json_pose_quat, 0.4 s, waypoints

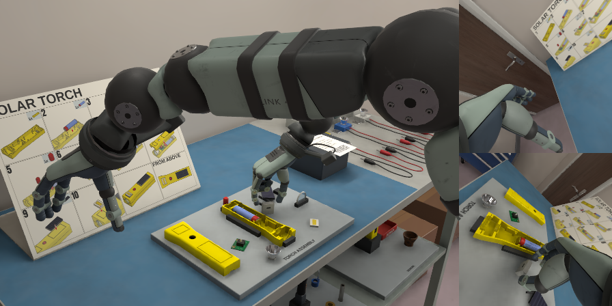R 522 -261 48, 0 0 -100, 80 60 0, 23, tips 13 15 105, 13 65 105, 5 36 63, -8 34 56. L 633 202 242, 0 0 -100, -100 0 0, 81, tips 13 10 103, 18 -89 104, 3 -89 105, -11 -90 102. Base. Camera 258 658 602, 33 -84 -43, -93 -38 3
{"right": {"position": [0.522, -0.261, 0.048], "rotation": [0.000, -0.445, -0.895, -0.001], "gripper": 0.023, "thumb": [0.013, 0.015, 0.105], "index": [0.013, 0.065, 0.105], "middle": [0.005, 0.036, 0.063], "ring": [-0.008, 0.034, 0.056]}, "left": {"position": [0.633, 0.202, 0.242], "rotation": [0.000, 0.707, -0.707, -0.001], "gripper": 0.081, "thumb": [0.013, 0.010, 0.103], "index": [0.018, -0.089, 0.104], "middle": [0.003, -0.089, 0.105], "ring": [-0.011, -0.090, 0.102]}, "base": [0.000, 0.000, 0.000]}

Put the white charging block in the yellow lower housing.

{"right": {"position": [0.523, -0.261, 0.041], "gripper": 0.024, "thumb": [0.013, 0.014, 0.105]}}
